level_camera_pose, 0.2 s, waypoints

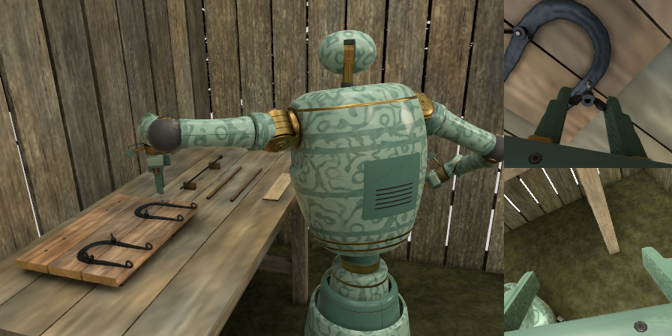R 637 721 1665, -78 54 31, 44 13 89, 110. L -333 534 1329, 1 100 -1, -11 1 99, 37. Base. Camera 1448, -2 34 94, 100 5 0
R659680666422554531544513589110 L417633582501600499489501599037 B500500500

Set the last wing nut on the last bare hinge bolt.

L417635582500600500489500599027
